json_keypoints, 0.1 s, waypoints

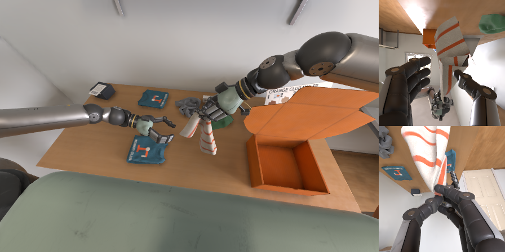R 417 -3 1202, -2 66 -75, -100 -1 1, 0, tips 0 -7 146, 23 -4 145, 0 9 149, -23 -3 145. L 398 131 1068, 1 -94 -35, 100 1 0, 43, tips 0 31 145, 23 -29 147, 0 -30 147, -23 -30 146. Base. Head 7 57. Camera 123 10 1564, 53 7 -84, 13 -99 0
{"right": {"points": [418.6, -82.6, 1291.3, 426.7, -2.9, 1201.4, 406.7, -3.1, 1201.6], "thumb": [0.0, -7.2, 145.5], "index": [23.0, -4.2, 144.7], "middle": [0.0, 9.5, 148.8], "ring": [-23.0, -2.7, 144.6]}, "left": {"points": [397.5, 243.1, 1109.1, 429.8, 130.8, 1067.5, 367.0, 130.3, 1067.7], "thumb": [0.0, 30.9, 144.8], "index": [23.0, -29.3, 146.6], "middle": [0.0, -29.6, 146.6], "ring": [-23.0, -30.1, 146.5]}, "base": [0.0, 0.0, 0.000], "head": [0.129, 0.999]}

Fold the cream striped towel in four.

{"right": {"points": [418.7, -82.4, 1291.3, 426.8, -2.6, 1201.5, 406.8, -2.9, 1201.6], "thumb": [0.0, 3.9, 139.7], "index": [23.0, -5.3, 144.1], "middle": [0.0, -2.5, 143.9], "ring": [-23.0, -2.8, 144.6]}, "left": {"points": [397.9, 234.3, 1107.9, 429.7, 122.0, 1066.3, 368.0, 121.4, 1066.4], "thumb": [0.0, 29.3, 144.8], "index": [23.0, -28.6, 146.6], "middle": [0.0, -28.8, 146.6], "ring": [-23.0, -29.3, 146.5]}, "base": [0.0, 1.0, 0.000], "head": [0.130, 0.998]}
